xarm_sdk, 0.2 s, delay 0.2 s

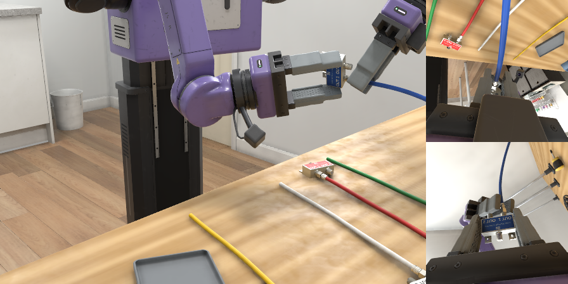R 565 -26 208, 56 81 17, -32 40 -86, 54. L 592 7 200, -22 -49 -84, 48 -81 35, 21. Camera 1106 -570 362, -81 49 -33, 52 85 -1
right.set_servo_cartesian([564.6, -26.0, 207.6, -78.6, 29.1, -29.1])
right.set_gripper_position(490)
left.set_servo_cartesian([591.5, 7.3, 199.5, 157.6, 24.3, 21.0])
left.set_gripper_position(186)

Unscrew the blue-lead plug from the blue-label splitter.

right.set_servo_cartesian([561.2, -23.6, 191.5, -8.7, 64.3, 22.1])
right.set_gripper_position(399)
left.set_servo_cartesian([593.7, 9.7, 199.2, 136.2, 20.5, 14.4])
